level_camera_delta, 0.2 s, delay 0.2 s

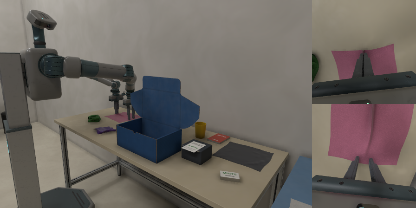R -211 511 1686, 0 100 0, 71 0 70, 35. L -360 510 1837, 0 100 -1, 70 0 72, 2. Base. Camera 528, 0 23 97, 100 0 0

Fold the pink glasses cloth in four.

R500507500 L500500500500500500498
